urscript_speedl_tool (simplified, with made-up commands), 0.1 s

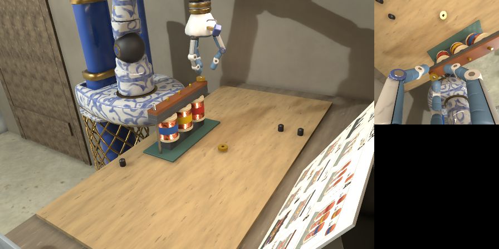R 25 278 903, 0 100 1, -100 0 10, 35, tips 0 -26 146, 22 12 147, -22 13 146. Base. Camera 498, -4 46 89, 100 9 0

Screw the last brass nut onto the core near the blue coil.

speedl(in_tool([0.167, -0.022, 0.032, -0.01, 0.02, -1.66]), a=5)
rq_move(191)
set_thumb([0.000, 0.000, 0.000])
set_index([0.000, 0.000, 0.000])
set_middle([0.000, 0.000, 0.000])
set_base([0.000, 0.000, 0.00])
